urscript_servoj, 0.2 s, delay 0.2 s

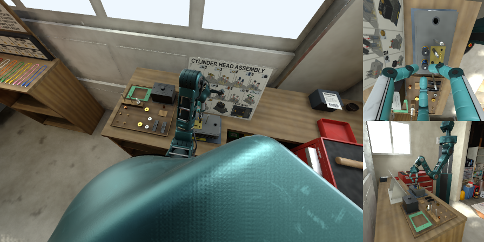R joints 49 28 118 -19 -109 -164, 332 -348 1030, -1 0 -100, -22 97 0, 26, tips 0 -21 152, 19 11 152, -19 11 152. Torso joints 714. Base. Head -39 61. Camera 79 -42 1590, 37 -30 -88, -63 -77 0
servoj([0.8589, 0.4870, 2.0621, -0.3303, -1.8938, -2.8698])
rq_move(210)
set_thumb([0.000, -0.021, 0.152])
set_index([0.019, 0.011, 0.152])
set_middle([-0.019, 0.011, 0.152])
set_torso([0.714])
set_base([0.000, 0.000, 0.0000])
set_head([-0.6873, 1.0700])

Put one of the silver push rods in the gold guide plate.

servoj([0.5928, 0.5453, 1.8729, -0.4265, -1.8118, -2.7026])
rq_move(208)
set_middle([-0.019, 0.011, 0.153])
set_base([0.000, 0.000, 0.0003])
